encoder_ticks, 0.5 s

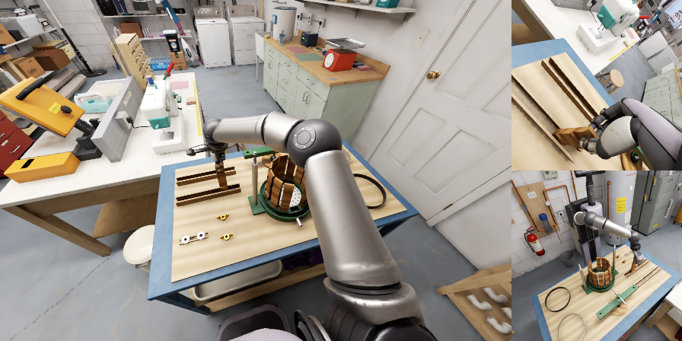R joints 116 9 45 68 -66 -51 48, 612 -14 1021, -24 0 -97, 97 0 -24, 5, tips 13 21 105, 17 39 102, 3 38 99, -8 34 56. Torso joints 828. Base. Head -16 47. Camera 128 -23 1500, 65 -18 -73, -27 -96 0
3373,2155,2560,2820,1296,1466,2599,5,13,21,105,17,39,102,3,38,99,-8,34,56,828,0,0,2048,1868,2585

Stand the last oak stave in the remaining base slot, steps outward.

3407,2178,2588,2840,1296,1427,2594,0,14,31,103,17,36,100,5,34,96,-8,35,55,827,0,0,2048,1868,2585
